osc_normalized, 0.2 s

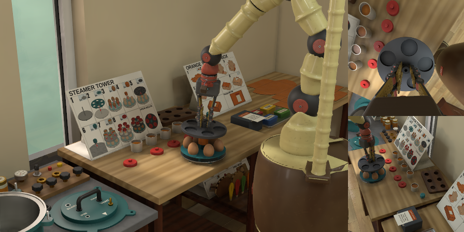R 419 -107 149, 7 0 -100, -100 -1 -7, 22. Base. Camera 75 1824 928, 22 -91 -36, -97 -24 0

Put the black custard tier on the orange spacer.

[0.013, 0.000, -0.027, 0.001, 0.034, 0.000, 0.81, 0.000, 0.000, 0.000]
